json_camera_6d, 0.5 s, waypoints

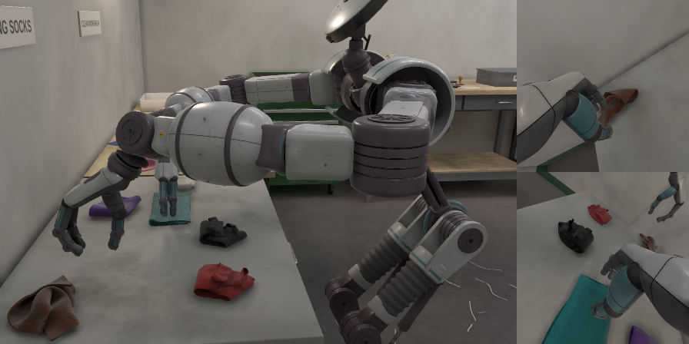R -266 96 1471, -1 93 36, 13 36 -92, 72, tips 21 12 153, 30 104 155, 5 104 154. L -328 142 980, 0 95 30, 99 -4 12, 45, tips 21 -25 153, 30 -90 155, 5 -90 154. Base. Camera 1394, 1 -95 -30
{"right": {"position": [-0.266, 0.096, 1.471], "rotation": [0.992, -0.035, 0.122, 0.126, 0.359, -0.925], "gripper": 0.072, "thumb": [0.021, 0.012, 0.153], "index": [0.030, 0.104, 0.155], "middle": [0.005, 0.104, 0.154]}, "left": {"position": [-0.328, 0.142, 0.980], "rotation": [-0.128, -0.300, 0.945, 0.992, -0.040, 0.122], "gripper": 0.045, "thumb": [0.021, -0.025, 0.153], "index": [0.030, -0.090, 0.155], "middle": [0.005, -0.090, 0.154]}, "base": [0.000, 0.000, 0.000]}

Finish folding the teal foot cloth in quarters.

{"right": {"position": [-0.266, 0.126, 1.482], "rotation": [0.992, -0.035, 0.120, 0.125, 0.350, -0.928], "gripper": 0.073, "thumb": [0.021, 0.012, 0.153], "index": [0.030, 0.105, 0.155], "middle": [0.005, 0.104, 0.154]}, "left": {"position": [-0.327, 0.141, 0.981], "rotation": [-0.129, -0.296, 0.946, 0.992, -0.039, 0.123], "gripper": 0.045, "thumb": [0.021, -0.025, 0.153], "index": [0.030, -0.091, 0.155], "middle": [0.005, -0.090, 0.154]}, "base": [0.000, 0.000, 0.000]}
